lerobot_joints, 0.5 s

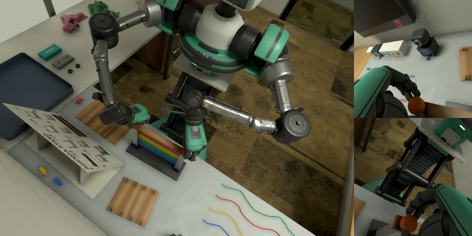R joints 88 28 -94 76 120 -103 -120, 427 -109 230, 0 0 -100, -98 20 0, 26, tips 15 25 124, 24 67 125, 7 66 125, -10 40 66, -21 39 60. L joints 79 40 -88 121 46 -109 117, 424 122 228, 0 0 -100, -76 -66 0, 25, tips 15 -26 124, 24 -66 126, 7 -66 126, -10 -41 66, -21 -39 59. Torso joints 357. Base. Camera 786 142 990, -52 -13 -84, -48 87 16
{"right_j1.pos": 88.3, "right_j2.pos": 28.5, "right_j3.pos": -94.1, "right_j4.pos": 75.6, "right_j5.pos": 120.2, "right_j6.pos": -102.8, "right_j7.pos": -119.5, "right_grip.pos": 27, "right_thumb_x.pos": 15.1, "right_thumb_y.pos": 25.2, "right_thumb_z.pos": 124.1, "right_index_x.pos": 24.2, "right_index_y.pos": 66.5, "right_index_z.pos": 125.3, "right_middle_x.pos": 6.6, "right_middle_y.pos": 65.8, "right_middle_z.pos": 125.4, "right_ring_x.pos": -9.6, "right_ring_y.pos": 40.5, "right_ring_z.pos": 66.2, "right_little_x.pos": -21.4, "right_little_y.pos": 38.7, "right_little_z.pos": 59.8, "left_j1.pos": 79.1, "left_j2.pos": 39.7, "left_j3.pos": -87.7, "left_j4.pos": 121.4, "left_j5.pos": 46.1, "left_j6.pos": -108.9, "left_j7.pos": 116.8, "left_grip.pos": 26, "left_thumb_x.pos": 15.3, "left_thumb_y.pos": -26.0, "left_thumb_z.pos": 124.5, "left_index_x.pos": 24.2, "left_index_y.pos": -66.1, "left_index_z.pos": 125.6, "left_middle_x.pos": 6.7, "left_middle_y.pos": -66.2, "left_middle_z.pos": 125.6, "left_ring_x.pos": -10.3, "left_ring_y.pos": -40.6, "left_ring_z.pos": 65.8, "left_little_x.pos": -21.2, "left_little_y.pos": -39.2, "left_little_z.pos": 59.4, "t1.pos": 356.6, "forward.pos": 0.0, "left.pos": 0.0, "turn_left.pos": 0.0}

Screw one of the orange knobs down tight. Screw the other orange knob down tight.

{"right_j1.pos": 88.3, "right_j2.pos": 28.5, "right_j3.pos": -94.1, "right_j4.pos": 75.6, "right_j5.pos": 120.2, "right_j6.pos": -102.8, "right_j7.pos": -119.5, "right_grip.pos": 9, "right_thumb_x.pos": 15.9, "right_thumb_y.pos": 37.8, "right_thumb_z.pos": 121.3, "right_index_x.pos": 23.2, "right_index_y.pos": 60.7, "right_index_z.pos": 124.5, "right_middle_x.pos": 5.6, "right_middle_y.pos": 59.8, "right_middle_z.pos": 123.4, "right_ring_x.pos": -9.6, "right_ring_y.pos": 40.5, "right_ring_z.pos": 63.2, "right_little_x.pos": -20.4, "right_little_y.pos": 38.7, "right_little_z.pos": 56.8, "left_j1.pos": 79.2, "left_j2.pos": 39.7, "left_j3.pos": -87.7, "left_j4.pos": 121.4, "left_j5.pos": 46.1, "left_j6.pos": -108.9, "left_j7.pos": 116.8, "left_grip.pos": 9, "left_thumb_x.pos": 16.1, "left_thumb_y.pos": -36.1, "left_thumb_z.pos": 122.4, "left_index_x.pos": 23.1, "left_index_y.pos": -61.8, "left_index_z.pos": 124.6, "left_middle_x.pos": 6.5, "left_middle_y.pos": -61.0, "left_middle_z.pos": 123.5, "left_ring_x.pos": -10.3, "left_ring_y.pos": -40.6, "left_ring_z.pos": 62.8, "left_little_x.pos": -20.2, "left_little_y.pos": -39.2, "left_little_z.pos": 56.4, "t1.pos": 356.6, "forward.pos": 0.0, "left.pos": 0.0, "turn_left.pos": 0.0}
